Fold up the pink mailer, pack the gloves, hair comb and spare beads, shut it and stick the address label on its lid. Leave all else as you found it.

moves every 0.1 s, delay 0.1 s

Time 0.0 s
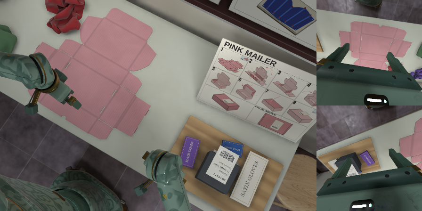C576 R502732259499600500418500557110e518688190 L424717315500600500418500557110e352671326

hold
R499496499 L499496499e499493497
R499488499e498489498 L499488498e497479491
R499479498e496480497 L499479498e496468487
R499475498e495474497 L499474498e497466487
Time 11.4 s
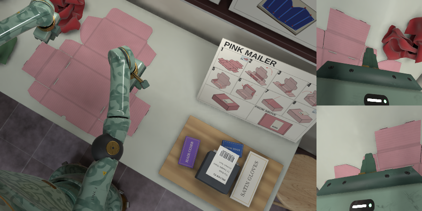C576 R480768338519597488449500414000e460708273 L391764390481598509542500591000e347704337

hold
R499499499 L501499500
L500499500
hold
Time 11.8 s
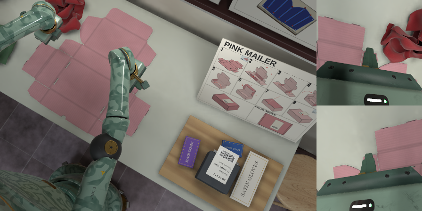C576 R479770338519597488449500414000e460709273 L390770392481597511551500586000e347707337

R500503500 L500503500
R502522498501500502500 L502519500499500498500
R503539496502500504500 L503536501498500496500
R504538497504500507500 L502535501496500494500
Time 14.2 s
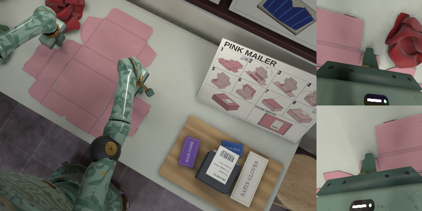C576 R479783338510599494449500414000e459713273 L392782391491599506551500586000e350714335

R505500490e536520483 L513499487
R508500486e534518482 L516499483
R509500486 L516499483
R508500486500500501500 L516500483
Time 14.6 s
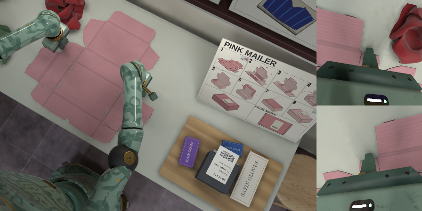C576 R483783334510599494449500414000e471719267 L396782387490599506551500586000e349714335

R508501486 L515500483
R508500487 L516499483e502497501
R508500487 L515499484
R504500492 L511500488
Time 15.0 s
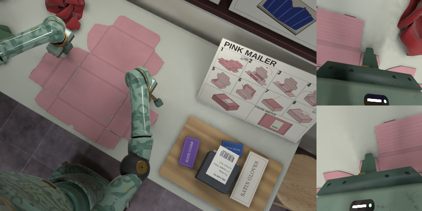C576 R488783328510599494448500414000e480723260 L401782381490599507551500586000e349713335

hold
hold
hold
R496500501500499500500 L503499497
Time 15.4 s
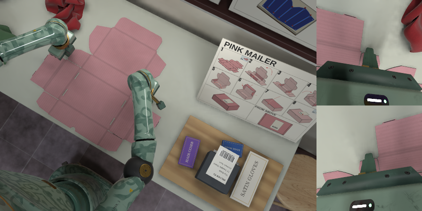C576 R489783326510599494448500414000e483724258 L402782379490599506551500586000e349713336

L503498496500500500500
R496499500499500499500 L503497497501500502500
R496498501498500498500 L504496497502500503500
R496496501498500496500 L504495497502500503500
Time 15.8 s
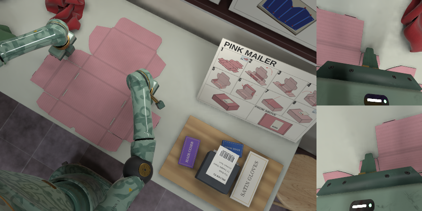C576 R489783326512599492449500414000e482724258 L402781379487599508551500586000e349713336

R496494502498500495500 L504494497502500504500
R495493502497500495500 L504493497503500505500
R495493502497500495500 L504493497503500505500
R495493502497500494500 L505493497503501506500
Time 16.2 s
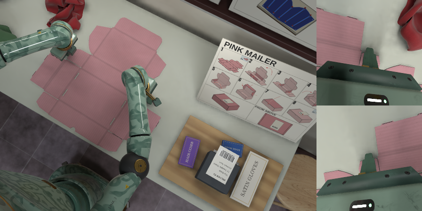C576 R489781326520597488448500414000e479722261 L402779379480597512551500586000e352712335

R494492502496500494500 L505492497504501506500
R494491502496500493500 L505492496504500506500
R494491503496499493500 L505492496504500507500
R493491503496499492500 L506491496504500508500
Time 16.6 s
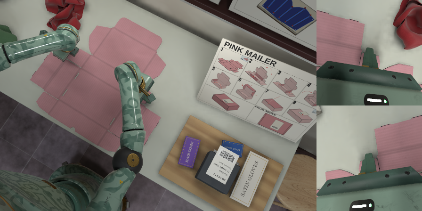C576 R489778327531593481448500414000e474720265 L403776379470594518551500586000e356710335

R494492503496500494500 L506492497504500507500
R500496499501500501500 L500496500500500499500
R506502496506500510500 L493502503494500490500
R508508495508500514500 L492508504492500486500
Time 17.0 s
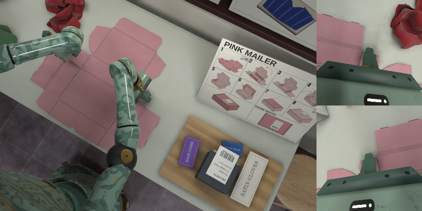C576 R489776327534592479449500414000e470718267 L403774379465592521551500586000e360709334

R505513497508500514500 L494513502492500486500
R500516499508500514500 L498516500492500486500
R498516501508500513500 L500516499492500486500
R496510502506500509500 L504510498495500490500
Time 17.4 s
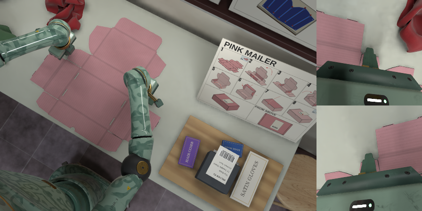C576 R490782326515598490449499414000e481723260 L401780380484598509551500586000e350712336

R495503503503500505500 L506503496497500495500
R494500503502500503500 L505498497499500498500
R494497503501500503500 L503495498499500498500
R493494503 L504493497499500497500
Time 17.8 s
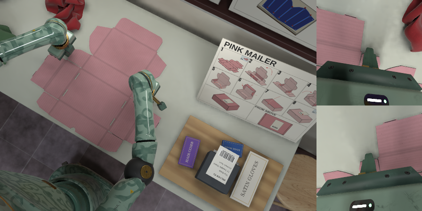C576 R490783326509599495448500414000e483725257 L402781379491599505551500586000e348714336

R493490502502499503500 L506491496498500497500
R491489503503499505500 L508490495497500495500
R490489505504500507500 L510489494496501493500
R486490507505500508500 L513489492495501491500
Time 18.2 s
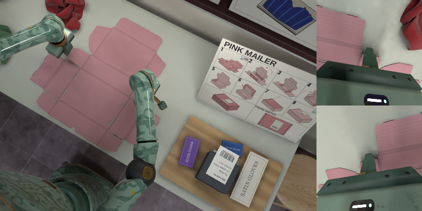C576 R489779327505600497449500414000e484724257 L403777379495600503551500586000e346712336

R482490509506500509500 L517490490495500491500
R477491512505499509500 L522492487495500492500
R471493515504499508500 L527494484496501493500
R469496517 L528497483497501496500
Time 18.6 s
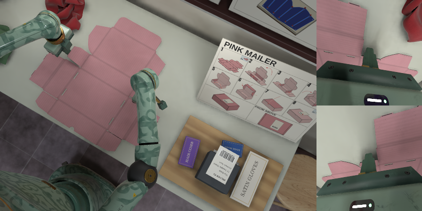C576 R484774329495600503449500414000e486723256 L408772376505600497551500586000e345711337

R473493515 L526494485
R473493514501500501500 L526493484499500498500e516494498
R473498514501500503500 L526497484499500497500
R473508514502500505500 L525505486498499495500
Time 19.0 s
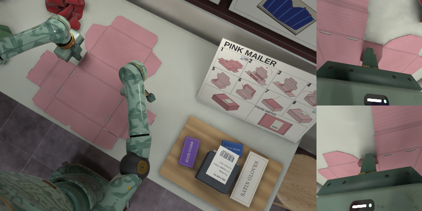C576 R473772336492600505449500414000e480721261 L419770369509600495552500586000e350710336

R475514514504500507500 L523513487496499493500
R480519512505500508500 L520518488495500492500
R484519509505500507500 L516520490495500492500
R489518506504500504500 L510518493497500495500
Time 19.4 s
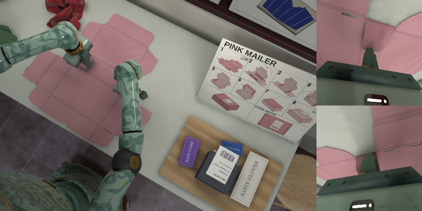C576 R464778342482598510449499414000e473723264 L428776364518598489551500586000e355714334

R494511503 L504510497
R501486499499500498500 L498487500502500502500
R509463494496500494500e511481502 L491463505504500506500
R519453488495500492500e518477500 L481452510505500508500
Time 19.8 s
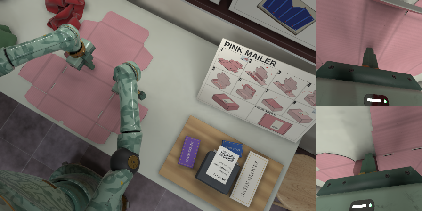C576 R462777343481598511449500414000e472724264 L429776363519598489551500586000e356716333

R527457483495500492500e520481496 L473457515505500508500
R534466480495500492500e522485491 L466466520504500508500
R535475475495500492500 L462476519504500508500
R521491465495500493500 L460490501504500508500
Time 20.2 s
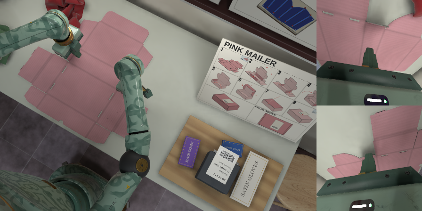C576 R474761336493600505449500414000e480717263 L417760370507600496551500586000e351705337

R502502456495500493500 L462502479504500507500
R491510450495500493500 L462509467504500507500
R487511448495500493500 L462511464504500507500
R486512448495500494500 L463511463503500507500
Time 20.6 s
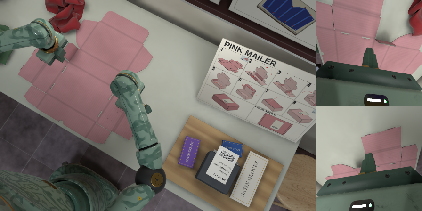C576 R474762318503600499449501414000e492719252 L402761362498600502551499586000e336703338

R486512448495500494500 L463511462503500507500
R487512448494500494500 L463511462503500508500
R487512449494500493500 L463512463503500508500
R486512449495500493500e511498485 L464512463503500507500
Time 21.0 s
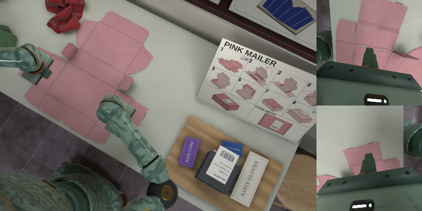C576 R468767297512599494449501414000e501719242 L386765347488599508551499586000e322703337

R487511452495501494500e508499488 L466511465503500506500
R492507468 L477506477502500505500
R497502487 L491502491
L499501499499500501500
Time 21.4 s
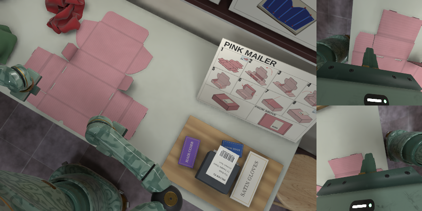C576 R463771282519598489448501414000e504719237 L375769335481597512551499586000e314703335

R500500499
hold
L500499499
hold
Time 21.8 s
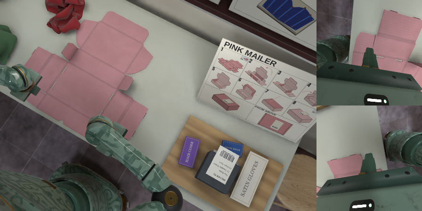C576 R463771281519598488448500414000e504718237 L375769335481598511551500586000e314703335

R494500505500499499500 L493500503
R481499512 L480500508
R471498518500499500500 L469500512500499500500
R468498520500499500500 L465500513
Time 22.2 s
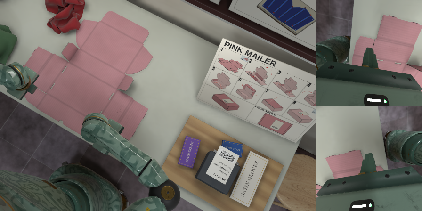C576 R459771285519597489449500414000e502718241 L370769338481597511551500586000e310703334

R476499515 L473500509500499500500
R488499507 L487500504
R497500501
hold
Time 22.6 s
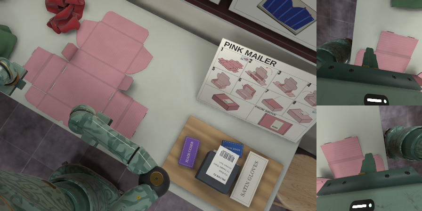C576 R451770290520597488450500413000e495717250 L361770341481598511550500587000e300702329

hold
R501520499501500502500e499524490 L499520501499500499500
R502538499502500504500e497542481 L498537502498500497500
R502536499504500507500 L499535501496500494500
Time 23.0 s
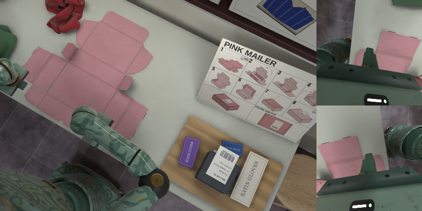C576 R451776290518598489450499413000e495720249 L361775341482598510550500587000e300704329

R500520501506500508500 L500520500496500491500
R498508501504500506500 L502509498497500493500
R496505502 L504503497
R494505503 L506503496
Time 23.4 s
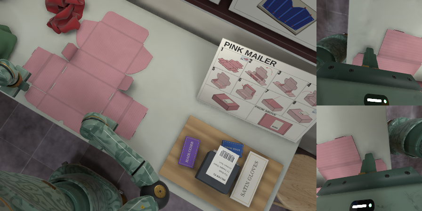C576 R451782290509599495450500413000e495732241 L361782342491599506550500587000e297708327

R492505504 L507503496
L505503497
R493505503
hold
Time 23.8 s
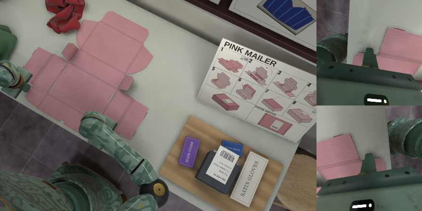C576 R451782290510599494450500413000e494731242 L362782341490599506550500587000e298708327

hold
R495502502 L504501498
R496500501 L506500497
R503500497 L513499495
R510500493 L520499491
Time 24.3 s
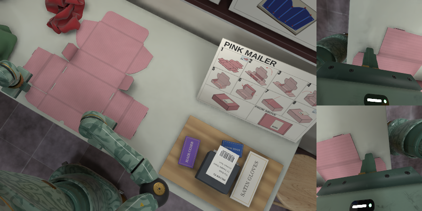C576 R451782290511599493450500413000e495731242 L362782341490599506550500587000e298708328

R515500491501501501500 L525499488
R515500491 L525499488499501499500e519501509
R514500491 L524499489e520500509
R513500491 L523500489499501498500e519501507
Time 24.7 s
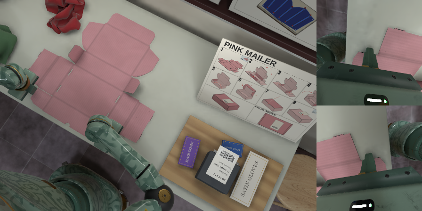C576 R457782287511599494449500414000e499731237 L369782338489599506550500587000e305709331

R508500495 L517499491
hold
L505500496
R495500501
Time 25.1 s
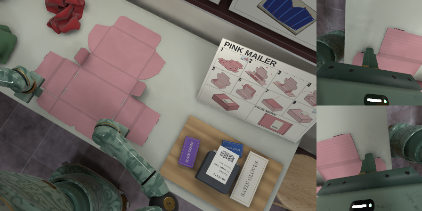C576 R462782284511599494449500414000e502730232 L375782336489599506551500586000e310709333

hold
L504499496
R495499501 L504499496499500499500
R495498501500500500500 L504498496500500500500
R495497501499500499500 L505496496501501501500
R495496501498500498500 L505495496501501502500
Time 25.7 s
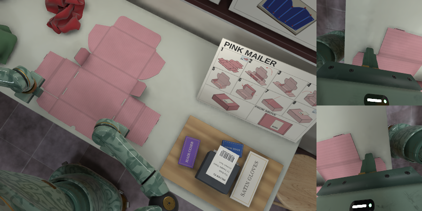C576 R462782284512599493449500414000e502730233 L375782336488599507551500586000e310709333

R495495501498500497500 L505494496502500503500
R495494502497500496500 L505494496502500504500
R495493502497500495500 L505494496502500505500
R494493502497500495500 L505494496503500505500
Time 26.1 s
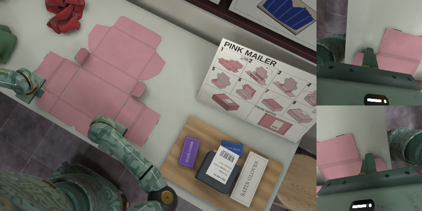C576 R462781284518598489449500414000e501726237 L375780336482598511551500586000e314708334

R494493502497500495500e493491517 L506493496503500505500
R494492502497501494500e492489518 L506492495503500505500
R494492503496501494500 L507492495503500506500
R493491503496500493500 L507492495504501507500
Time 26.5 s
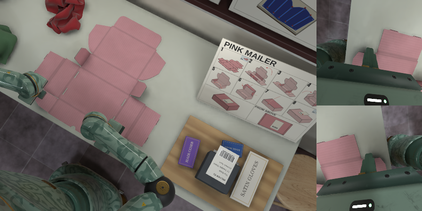C576 R462778284529594483449500414000e498721244 L375777335472594517551500586000e321705337

R493492503496500493500 L507492495504500507500
R496495501498500498500 L504495497501500502500
R502499498503500507500 L497499501496500494500
R505505496508500513500 L493505503492500487500
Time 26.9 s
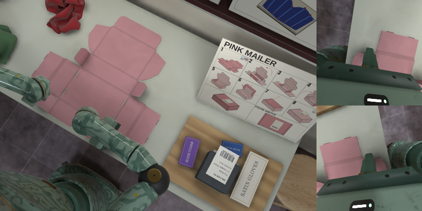C576 R461775285538590477449500414000e495714252 L376774335462590522551500586000e329701338

R506510496509500514500 L493511503492500485500
R503515498509500514500e511536463 L496515501492500486500
R500517500508500514500e505536465 L499517500492500486500
R498514501507500511500 L502514499494500489500
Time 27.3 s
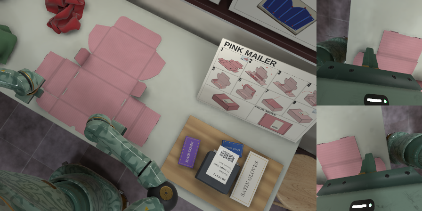C576 R463779283520597488449500414000e501725238 L374778336480597512551500586000e315707335

R495507503504500507500 L504507497497500493500
R494500503502500503500 L505500496498500496500
R494497503502500502500 L505496496498500497500
R493494503502499503500 L506493496498500497500
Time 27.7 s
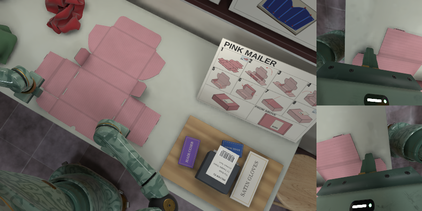C576 R462782284510599494448500414000e501732231 L375781336490599506551500586000e309709332

R492491502502499504500 L507491495498500497500
R491490503502500505500 L508490494497500496500
R490490504503500506500 L509490493496501494500
R487490505504500508500 L512490492495501492500
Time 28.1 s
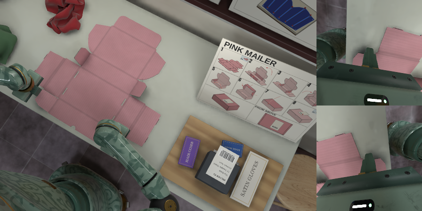C576 R462779284507600496449500414000e502731231 L375778336493600504551500586000e308708332

R483490507505500510500 L515491489494500490500
R479491510505500510500 L519493487494500490500
R474493513504499509500 L524495484494500492500
R472496515503499506500 L526497484496500495500
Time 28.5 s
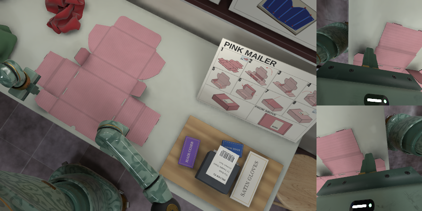C576 R459774286498600502449501414000e503730229 L378773333503600499551499586000e305706331

R474492515 L525492487
R473491513501501501500e486500522 L525491484500500498500
R473495514501500502500 L526495483499500498500
R474502515502500504500 L526502485498500496500
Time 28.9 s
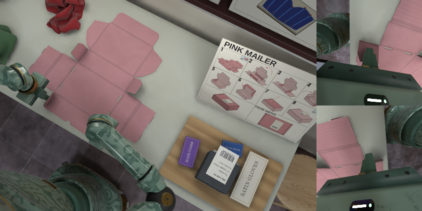C576 R448771292493600504449500414000e499731237 L389771327508600496551500586000e312707334

R475509515504500506500 L525509486496500494500
R477515513505500508500 L522516487495500492500
R481525510505500509500 L518520489495500491500
R486531508503500507500 L512521494497500493500
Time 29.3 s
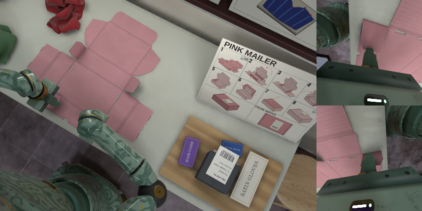C576 R438772298485598510449501414000e492735241 L399774321515598491551500586000e319711335

R491519506 L507516496
R498499500500500499500 L501499498501500500500
R505474495498500495500e507480512 L495473502502500504500
R514457491496500493500e516464515 L487456508504500507500
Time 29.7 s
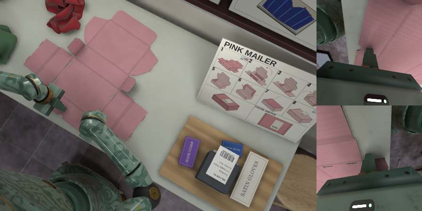C576 R434780301480597511449499414000e488742239 L403779319520597488551500586000e320716334

R523455486495500492500e522457511 L477454513505500508500
R532462481495500491500e526457501 L469461517505500508500
R537471478495500491500e527462492 L463470521504500509500
R542484482494500492500e523473486 L464484528504500509500
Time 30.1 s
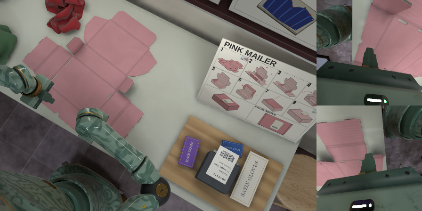C576 R443763296490599506449501414000e497726243 L394762324511599495551499586000e316703335

R547499493494500492500e516486486 L470500537504500509500
R550510502494500492500e509496487 L476510544504500509500
R552514506495500491500e506500490 L479514547505500509500
R551513506495500491500e504501492 L480513547505500509500
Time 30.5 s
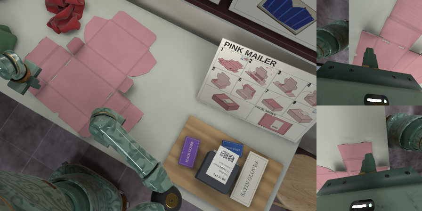C576 R461761292501600499449500414000e504720237 L382760339499600500551500586000e310700334

R551514505495500491500 L479514547505500509500
R552514506495500491500 L479514548505500509500
R552515507496500491500 L479516548506500509500
R540511505497500493500 L484511537505500507500
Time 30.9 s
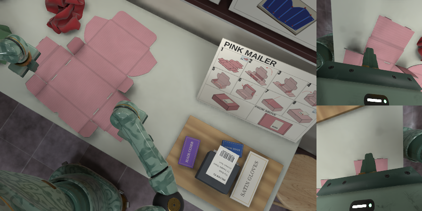C576 R482767294513599491449499414000e505720234 L374766358487599507551501586000e312702334

R521505501 L491505518
hold
L499499500
hold
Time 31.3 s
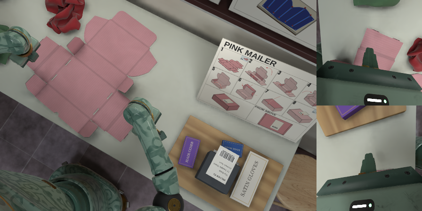C576 R493770295519598488449500414000e505721234 L370769368481598511551500586000e314704335

R490500502500502500500 L496500510500502500500
R473500504500506500500 L489499527500506500500
R460500506500508500500e489497520 L483499541500509500500
R455499506500509500500e486497523 L481500546500509500500
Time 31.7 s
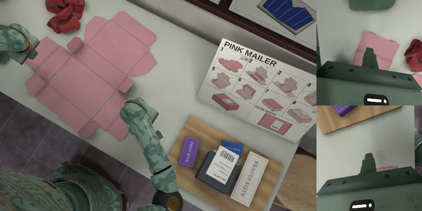C576 R488770296519598488446500416000e504721236 L368769373481597512554500584000e314704335

R465500504500508500500 L485500536500507500500
R483500502 L492499518
hold
R500499499 L500499499501501500500
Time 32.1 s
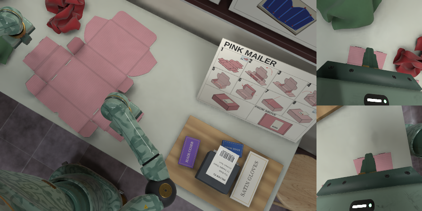C576 R475770299518597486437500422000e500720243 L363769388482598513562501579000e316705335

hold
hold
R501520499501500502500 L499520502499500498500
R502538498502500504500 L499538503497500496500
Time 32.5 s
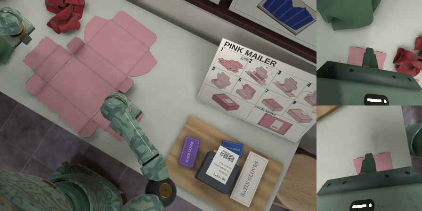C576 R474770298517597486438500422000e500720243 L363769388482597514563500578000e316706335

R501537498504500506500 L500537502495500494500
R500520500507500507500 L501521500495500493500
R497508501506500505500 L502508498497500494500
R495504502 L503502496
